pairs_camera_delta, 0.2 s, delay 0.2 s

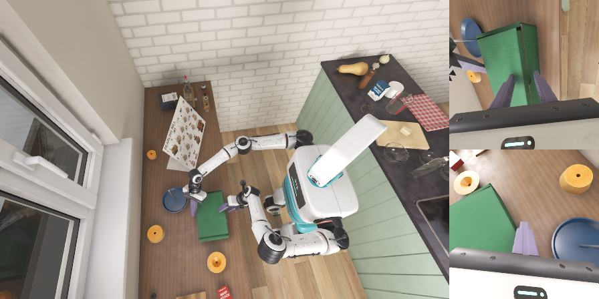R -179 365 1216, -11 88 46, -87 -31 39, 0. L 1 340 1204, -51 50 70, 85 14 51, 47. Base. Camera 1306, 0 -50 -87

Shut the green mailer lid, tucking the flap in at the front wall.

R: position x=+0 y=+0 z=+0 | L: position x=+1 y=+10 z=+17 rotation rx=+0.1 ry=+0.2 rz=-0.1 grip=-1 | base forward=+0 left=+0 turn_left=+0.0
